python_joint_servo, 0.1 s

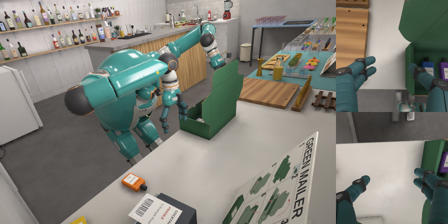R joints 116 71 -64 111 103 -98 -22, 477 -175 919, 1 1 -100, 0 100 1, 89, tips 0 -54 146, 12 52 147, -12 52 147. L joints 145 96 -99 133 -96 71 -23, 494 246 946, 50 -3 -87, -4 -100 2, 65, tips 0 41 145, 12 -41 147, -12 -40 147. Torso joints 344. Base. Camera 915 -679 1326, -60 65 -47, 77 63 -11
right.servo_j([2.021, 1.245, -1.112, 1.942, 1.801, -1.718, -0.379])
right.gripper.move(0.089)
right.move_thumb(0.000, -0.054, 0.146)
right.move_index(0.012, 0.052, 0.147)
right.move_middle(-0.012, 0.052, 0.147)
left.servo_j([2.522, 1.683, -1.726, 2.329, -1.670, 1.240, -0.398])
left.gripper.move(0.065)
left.move_thumb(0.000, 0.041, 0.145)
left.move_index(0.012, -0.041, 0.147)
left.move_middle(-0.012, -0.040, 0.147)
torso.move(0.344)
base.move(0.000, 0.000, 0.000)

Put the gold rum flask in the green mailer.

right.servo_j([1.969, 1.412, -1.097, 1.956, 1.818, -1.713, -0.548])
right.move_middle(-0.012, 0.053, 0.147)
left.servo_j([2.520, 1.682, -1.727, 2.330, -1.672, 1.240, -0.396])
